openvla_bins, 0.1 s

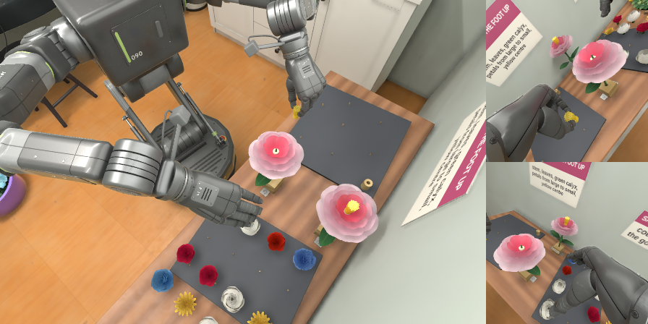R -23 63 558, 19 15 97, 90 37 -23, 96, tips 15 -12 123, 21 106 124, 4 106 125, -13 107 122, -28 104 102. L 142 -139 702, 4 46 89, -50 -76 41, 7, tips 15 -31 124, 16 -61 125, 6 -45 63, -10 -42 56, -22 -41 51. Base. Camera 747, -5 -46 -89

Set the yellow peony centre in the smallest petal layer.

128 128 128 128 128 128 255 128 128 128 128 128 128 128 128 128 128 128 128 128 128 128 124 126 110 128 130 131 0 128 128 128 128 128 128 128 128 128 128 128 128 128 128 128 128 128 128
